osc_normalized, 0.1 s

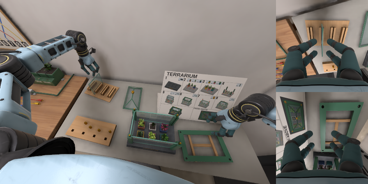R 385 -316 121, 1 0 -100, -97 -24 -1, 46, tips 19 -31 131, 19 31 131, -19 30 131, -19 -30 131. L 543 448 175, -1 -1 -100, -12 -99 1, 24, tips 19 20 131, 19 -20 131, -19 -21 131, -19 20 131. Base. Head 15 53. Camera 126 20 634, 58 15 -80, 26 -97 0

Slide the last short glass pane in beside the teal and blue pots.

[0.000, 0.000, 0.000, 0.000, 0.000, 0.000, 0.19, 0.000, 0.000, 0.000, 0.000, 0.000, 0.000, 0.000, 0.000, 0.000, 0.000, 0.000, 0.000, 0.001, 0.001, -0.002, 0.000, 0.000, 0.000, 0.57, 0.000, 0.000, 0.000, 0.000, 0.000, 0.000, 0.000, 0.000, 0.000, 0.000, 0.000, 0.000, 0.000, 0.000, 0.000, 0.000, 0.000]
